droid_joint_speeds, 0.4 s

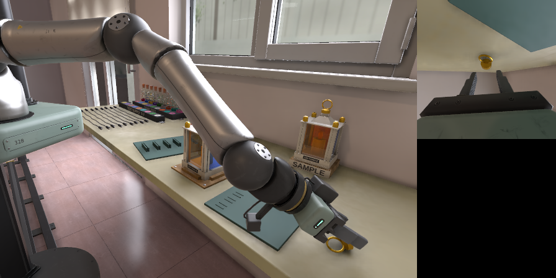R joints -12 80 -39 60 131 39 73, 880 -25 783, 82 24 -52, -27 96 0, 44. Torso joints 498. Base. Camera 715 -400 1052, -23 91 -33, 96 26 5

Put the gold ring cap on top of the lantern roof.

[0.02, 0.09, 0.04, -0.08, 0.09, -0.05, -0.07, 0.60, 0.000, 0.000, 0.000, 0.000]
